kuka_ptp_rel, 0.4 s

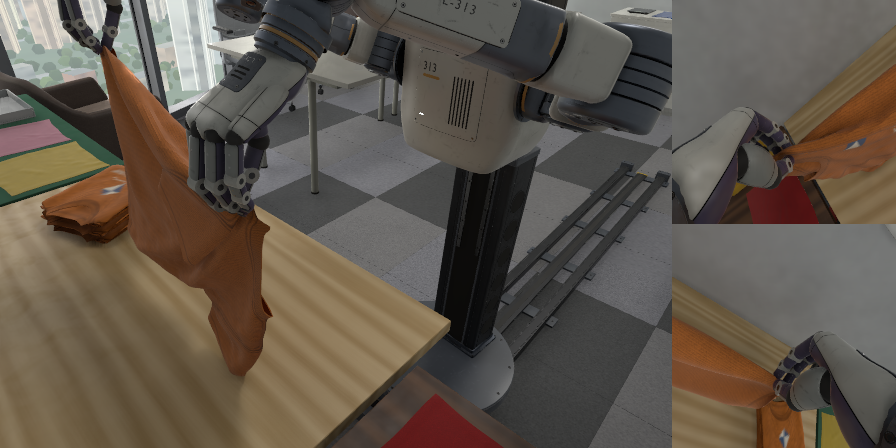R joints 115 34 -79 64 -102 90 -149, 675 -253 1231, 1 -1 -100, 100 -5 1, 0, tips 17 43 123, 21 58 126, 4 56 125, -12 51 122, -28 53 109. L joints 112 28 -89 67 81 -78 37, 701 163 1156, 0 0 -100, -100 5 0, 2, tips 16 -44 122, 21 -60 125, 4 -61 124, -12 -57 122, -28 -59 109. Torso joints 631. Base. Camera 897 537 1387, -55 -63 -55, -75 66 0

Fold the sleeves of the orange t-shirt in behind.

R: PTP_REL {A1 -0.95, A2 5.84, A3 0.54, A4 11.87, A5 0.73, A6 1.38, A7 6.05}
L: PTP_REL {A1 0.03, A2 5.51, A3 -0.28, A4 11.65, A5 -0.75, A6 -0.70, A7 6.40}
L: GRIP(0.0)
